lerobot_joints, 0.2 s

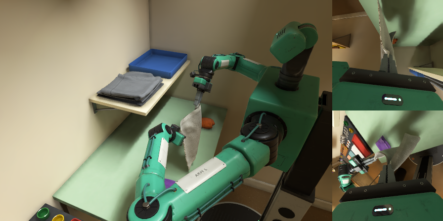R joints 80 43 -69 131 97 -70 -79, 409 -33 371, -2 58 -81, -24 -79 -56, 2. L joints 77 70 -91 132 115 -39 -56, 408 134 281, -2 -80 -59, 99 -11 11, 3. Torso joints 729. Base. Camera 63 836 953, 43 -71 -56, -85 -53 2
{"right_j1.pos": 79.8, "right_j2.pos": 43.1, "right_j3.pos": -69.0, "right_j4.pos": 131.1, "right_j5.pos": 96.7, "right_j6.pos": -70.0, "right_j7.pos": -79.5, "right_grip.pos": 2, "left_j1.pos": 77.2, "left_j2.pos": 69.8, "left_j3.pos": -90.9, "left_j4.pos": 131.9, "left_j5.pos": 114.7, "left_j6.pos": -39.5, "left_j7.pos": -56.0, "left_grip.pos": 3, "t1.pos": 728.9, "forward.pos": 0.0, "left.pos": 0.0, "turn_left.pos": 0.0}

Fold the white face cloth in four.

{"right_j1.pos": 80.0, "right_j2.pos": 44.3, "right_j3.pos": -69.8, "right_j4.pos": 131.9, "right_j5.pos": 93.9, "right_j6.pos": -69.9, "right_j7.pos": -72.2, "right_grip.pos": 0, "left_j1.pos": 81.4, "left_j2.pos": 69.7, "left_j3.pos": -94.0, "left_j4.pos": 133.3, "left_j5.pos": 110.2, "left_j6.pos": -38.5, "left_j7.pos": -49.2, "left_grip.pos": 1, "t1.pos": 729.5, "forward.pos": 0.0, "left.pos": 0.0, "turn_left.pos": 0.0}
